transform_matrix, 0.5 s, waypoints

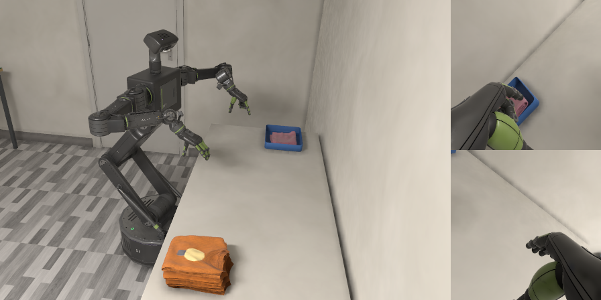R 418 -288 954, 10 2 -100, 98 19 10, 96, tips 15 -12 123, 21 106 124, 4 106 126, -13 107 121, -28 104 102. L 434 211 993, 6 0 -100, -100 -6 -6, 71, tips 15 12 123, 15 -105 123, 6 -43 75, -10 -40 66, -21 -39 60. Base. Camera 1156 -1681 1827, -34 81 -47, 91 41 4
right matrix: -0.192 0.977 0.096 0.418 0.981 0.191 0.018 -0.288 -0.001 0.098 -0.995 0.954; gripper: 0.096; thumb: 0.015 -0.012 0.123; index: 0.021 0.106 0.124; middle: 0.004 0.106 0.126; ring: -0.013 0.107 0.121; little: -0.028 0.104 0.102
left matrix: 0.064 -0.996 0.061 0.434 -0.998 -0.064 0.001 0.211 0.003 -0.061 -0.998 0.993; gripper: 0.071; thumb: 0.015 0.012 0.123; index: 0.015 -0.105 0.123; middle: 0.006 -0.043 0.075; ring: -0.010 -0.040 0.066; little: -0.021 -0.039 0.060
base: 0.000 0.000 0.000

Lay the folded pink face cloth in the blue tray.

done
